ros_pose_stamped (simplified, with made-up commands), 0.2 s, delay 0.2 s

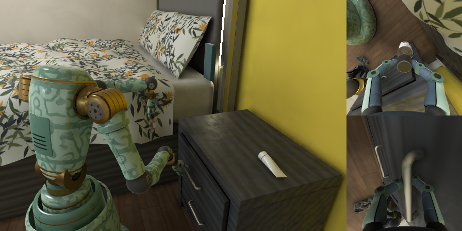R 410 -302 447, 43 -45 -79, 55 -56 62, 0, tips 0 0 93, 0 4 96. L 528 -43 641, -1 0 -100, 100 7 -1, 16, tips 0 14 95, 0 -13 95. Camera -406 -654 1180, 80 42 -44, 46 -89 0
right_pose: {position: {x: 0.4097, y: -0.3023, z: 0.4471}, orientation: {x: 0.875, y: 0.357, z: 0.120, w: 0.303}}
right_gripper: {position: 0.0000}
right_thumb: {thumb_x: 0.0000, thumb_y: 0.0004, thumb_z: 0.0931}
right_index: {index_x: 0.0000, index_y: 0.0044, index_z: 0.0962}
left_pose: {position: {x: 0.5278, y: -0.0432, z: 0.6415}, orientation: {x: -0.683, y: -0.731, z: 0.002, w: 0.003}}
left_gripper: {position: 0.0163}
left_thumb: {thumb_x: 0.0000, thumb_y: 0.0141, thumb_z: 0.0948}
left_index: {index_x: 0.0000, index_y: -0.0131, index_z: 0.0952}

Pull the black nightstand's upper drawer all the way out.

right_pose: {position: {x: 0.3427, y: -0.2327, z: 0.4519}, orientation: {x: 0.890, y: 0.361, z: 0.092, w: 0.262}}
right_thumb: {thumb_x: 0.0000, thumb_y: 0.0231, thumb_z: 0.0721}
right_index: {index_x: 0.0000, index_y: -0.0302, index_z: 0.0558}
left_pose: {position: {x: 0.5273, y: -0.0429, z: 0.6419}, orientation: {x: -0.683, y: -0.731, z: 0.002, w: 0.003}}
left_gripper: {position: 0.0015}
left_thumb: {thumb_x: 0.0000, thumb_y: -0.0141, thumb_z: 0.0768}
left_index: {index_x: 0.0000, index_y: 0.0248, index_z: 0.0602}
